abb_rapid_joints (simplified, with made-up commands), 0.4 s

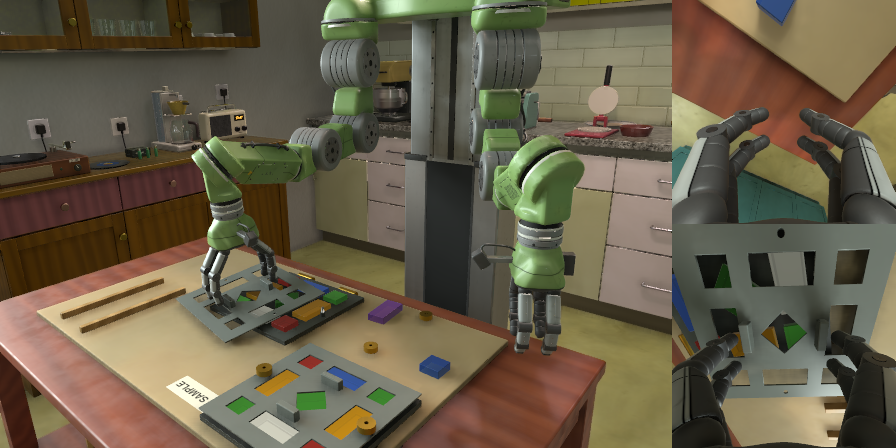R joints -9 -3 76 28 53 -137 71, 518 -126 57, -11 0 -99, 98 -18 -11, 104, tips 18 -59 147, 18 61 147, -18 60 147, -18 -61 146. L joints 33 -27 83 55 56 -143 54, 400 408 75, 0 0 -100, -86 -51 0, 33, tips 19 25 147, 18 -25 146, -18 -25 147, -18 25 147. Torso joints 657. Base. Camera 1101 660 480, -71 -64 -30, -66 75 -3
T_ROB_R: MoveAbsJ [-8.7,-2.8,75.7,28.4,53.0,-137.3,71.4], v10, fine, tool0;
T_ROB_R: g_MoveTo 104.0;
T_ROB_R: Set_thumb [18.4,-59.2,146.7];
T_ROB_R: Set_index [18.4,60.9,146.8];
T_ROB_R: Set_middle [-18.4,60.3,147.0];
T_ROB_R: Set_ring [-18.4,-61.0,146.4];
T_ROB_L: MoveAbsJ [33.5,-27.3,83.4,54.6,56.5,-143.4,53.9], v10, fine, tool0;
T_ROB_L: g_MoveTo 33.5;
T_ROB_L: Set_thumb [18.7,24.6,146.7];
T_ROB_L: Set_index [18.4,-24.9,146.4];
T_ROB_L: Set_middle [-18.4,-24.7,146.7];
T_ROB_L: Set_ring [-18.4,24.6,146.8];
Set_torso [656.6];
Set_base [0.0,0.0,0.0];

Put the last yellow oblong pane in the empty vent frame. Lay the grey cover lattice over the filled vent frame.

T_ROB_R: MoveAbsJ [-8.8,-2.8,74.8,28.8,52.2,-136.3,70.7], v20, fine, tool0;
T_ROB_R: g_MoveTo 77.9;
T_ROB_R: Set_thumb [18.4,-45.3,147.6];
T_ROB_R: Set_index [18.4,36.3,146.5];
T_ROB_R: Set_middle [-18.4,37.3,147.0];
T_ROB_R: Set_ring [-18.4,-35.6,146.4];
T_ROB_L: g_MoveTo 33.8;
T_ROB_L: Set_index [18.4,-25.3,146.5];
T_ROB_L: Set_middle [-18.4,-25.0,146.8];
T_ROB_L: Set_ring [-18.4,24.9,146.8];
Set_base [0.1,0.2,0.0];
